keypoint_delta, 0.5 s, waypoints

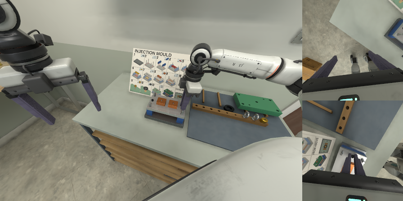R 167 389 355, -1 100 -1, -7 -1 -100, 12. L -250 264 209, 0 100 0, 92 0 40, 128. Base. Camera 488, 0 70 71, 100 0 0

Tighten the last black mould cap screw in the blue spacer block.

R499500500507500510497500489 L500500500 B500500500
